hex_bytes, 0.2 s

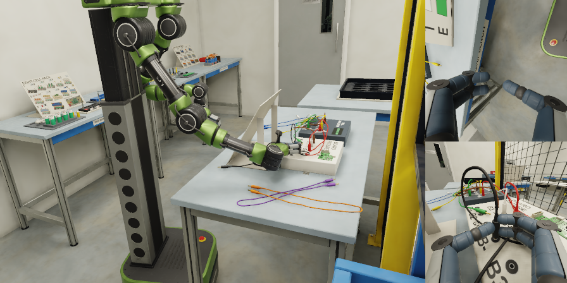R 321 563 1349, 79 10 60, 61 -10 -79, 3, tips 0 -11 126, 12 10 130, -12 10 130. L -30 604 1699, 53 84 -11, -82 54 17, 20, tips 0 19 130, 12 -18 131, -12 -18 131. Base. Camera 1505, -3 36 93, 100 7 0

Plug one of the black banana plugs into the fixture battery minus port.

7AF7FA800800800800FFF8008008008008008008008008007FF8067F9800800800D7B800800800800800800800800800800800800
